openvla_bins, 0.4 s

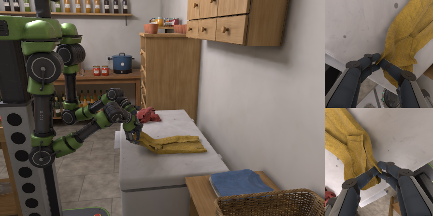R -134 168 1204, 21 83 51, -52 54 -66, 0, tips 0 -8 146, 12 5 147, -12 3 147. L -151 129 1315, 27 95 18, 74 -9 -67, 0, tips 0 8 146, 12 -5 148, -12 -3 146. Base. Camera 1484, 1 -95 -32

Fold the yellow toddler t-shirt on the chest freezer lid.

148 102 122 129 132 122 1 128 128 128 128 128 128 128 128 128 149 102 122 129 130 122 0 128 128 128 128 128 128 128 128 128 128 128 128
